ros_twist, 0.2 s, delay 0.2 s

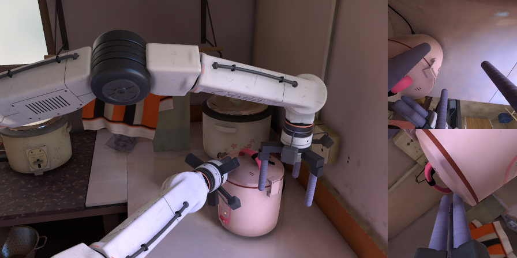R 609 512 216, 35 92 -19, 9 -23 -97, 11. L 756 435 205, -3 3 -100, 65 -76 -4, 116. Camera 666 -322 714, -17 89 -43, 98 19 -1

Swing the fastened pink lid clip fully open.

right_twist: {linear: {x: 0.005, y: -0.008, z: -0.002}, angular: {x: 0.00, y: 0.00, z: 0.00}}
right_gripper: {position: 0.012}
left_twist: {linear: {x: 0.028, y: -0.038, z: 0.000}, angular: {x: 0.00, y: 0.00, z: 0.00}}
left_gripper: {position: 0.116}
